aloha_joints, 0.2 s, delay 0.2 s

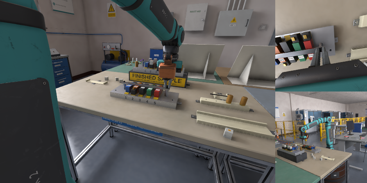R joints 10 -1 108 0 73 166, 626 -104 890, -1 0 -100, 6 -100 0, 8. Base. Camera 24 -192 1107, 85 35 -39, 38 -92 1
[0.180, -0.015, 1.888, -0.006, 1.272, 2.903, 0.07, 0.000, 0.000, 0.000]

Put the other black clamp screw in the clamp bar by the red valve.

[0.181, -0.017, 1.890, 0.000, 1.267, 2.914, 0.17, 0.000, 0.000, 0.000]
